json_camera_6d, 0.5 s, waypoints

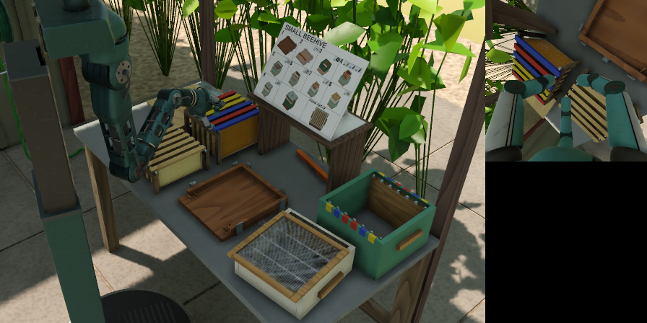R -118 -154 1998, 28 42 86, -72 69 -10, 42, tips 0 -29 152, 25 15 152, -25 15 152. Base. Camera 1360, 1 -80 -61
{"arm": {"position": [-0.118, -0.154, 1.998], "rotation": [0.638, 0.589, -0.495, -0.717, 0.690, -0.103], "gripper": 0.042, "thumb": [0.000, -0.029, 0.152], "index": [0.025, 0.015, 0.152], "middle": [-0.025, 0.015, 0.152]}, "base": [0.000, 0.000, 0.000]}

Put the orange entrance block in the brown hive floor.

{"arm": {"position": [-0.119, -0.057, 2.072], "rotation": [0.638, 0.589, -0.496, -0.717, 0.689, -0.103], "gripper": 0.042, "thumb": [0.000, -0.030, 0.152], "index": [0.025, 0.015, 0.153], "middle": [-0.025, 0.015, 0.153]}, "base": [0.000, 0.000, 0.000]}
